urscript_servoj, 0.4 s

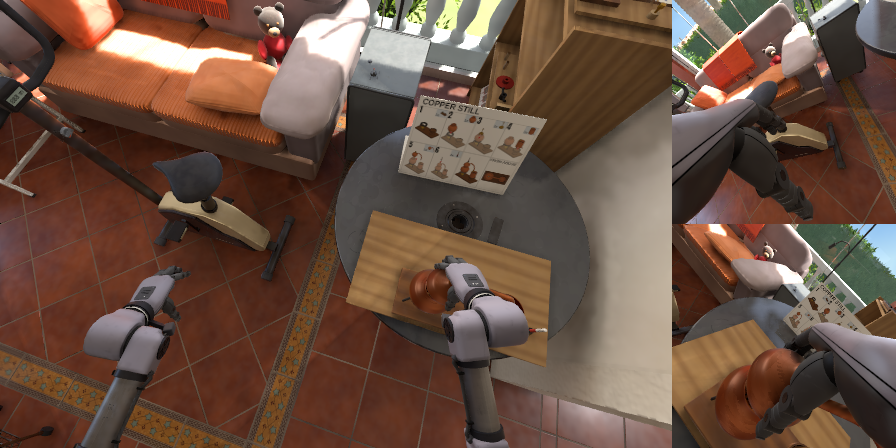R joints -28 6 127 2 -63 5, 323 -291 1024, -1 -1 -100, 100 -1 -1, 91, tips 15 -9 124, 25 98 126, 5 97 125, -15 94 121, -38 93 108. L joints -30 35 113 19 -44 18, 340 411 985, 0 0 -100, -100 0 0, 96, tips 15 12 123, 26 -105 124, 5 -106 125, -16 -106 122, -40 -102 103. Torso joints 690. Base. Camera 216 -3 1777, 36 -2 -93, -5 -100 0
servoj([-0.4832, 0.1028, 2.2244, 0.0374, -1.1017, 0.0812]) # right
rq_move(14) # right
set_thumb([0.015, -0.009, 0.124]) # right
set_index([0.025, 0.098, 0.126]) # right
set_middle([0.005, 0.097, 0.125]) # right
set_ring([-0.015, 0.094, 0.121]) # right
set_little([-0.038, 0.093, 0.108]) # right
servoj([-0.5219, 0.6035, 1.9660, 0.3291, -0.7607, 0.3224]) # left
rq_move(0) # left
set_thumb([0.015, 0.012, 0.123]) # left
set_index([0.026, -0.105, 0.124]) # left
set_middle([0.005, -0.106, 0.125]) # left
set_ring([-0.016, -0.106, 0.122]) # left
set_little([-0.040, -0.102, 0.103]) # left
set_torso([0.690])
set_base([0.000, 0.000, 0.0000])

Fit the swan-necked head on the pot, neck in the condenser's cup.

servoj([-0.4639, 0.0650, 2.2101, -0.0072, -1.1201, 0.0585]) # right
rq_move(52) # right
set_thumb([0.018, 0.031, 0.126]) # right
set_index([0.024, 0.078, 0.129]) # right
set_middle([0.005, 0.079, 0.124]) # right
